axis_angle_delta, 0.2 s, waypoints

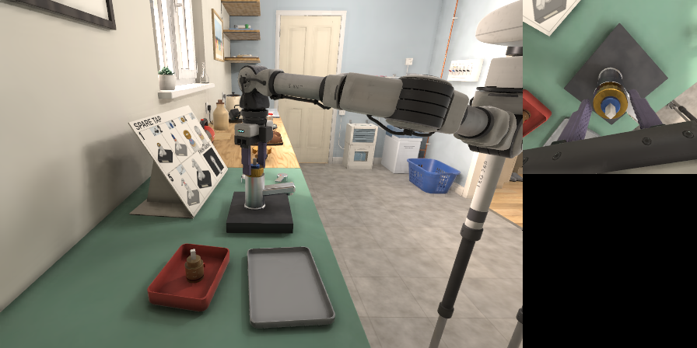R 840 6 146, 1 0 -100, -49 -87 0, 58. Camera 766 718 383, 7 -94 -34, -100 -8 1

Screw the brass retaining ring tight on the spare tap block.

position: 0.1 0.1 0.0; rotation: -0.01 -0.01 1.00 27.5
